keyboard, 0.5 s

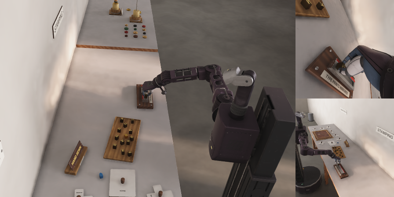R 93 1134 1618, -4 94 35, -100 -4 -3, 6, tips 13 25 105, 13 51 106, 6 37 55, -8 35 48, -18 35 44. Base. Camera 1983, 5 58 81, 100 -9 0

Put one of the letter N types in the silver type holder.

> f3 s2 x6
